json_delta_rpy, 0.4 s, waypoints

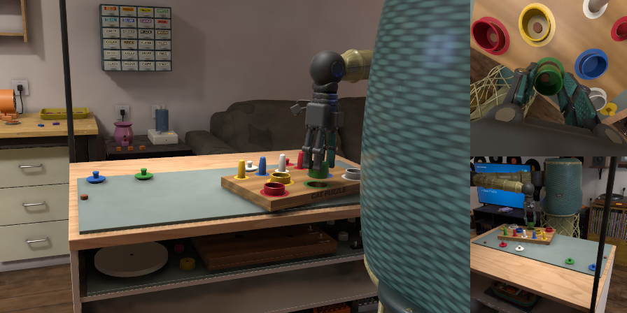R 497 -184 100, -2 5 -100, 17 -98 -5, 48. Camera -240 675 380, 76 -61 -24, -62 -79 2

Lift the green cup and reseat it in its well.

{"arm": {"position": {"x": 2.7, "y": -7.3, "z": -1.0}, "rotation": {"roll": 9.8, "pitch": 3.5, "yaw": 0.3}, "grip": 0.34}}
